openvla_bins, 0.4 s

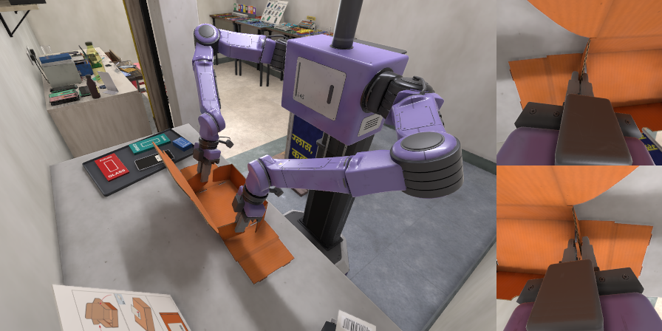R -168 43 914, -22 89 39, -70 -43 57, 14. L -27 182 741, -32 78 53, -31 -62 72, 6. Base. Camera 1465, 0 -78 -63

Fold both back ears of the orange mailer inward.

125 72 134 124 166 103 37 131 129 132 119 119 139 0 128 128 128
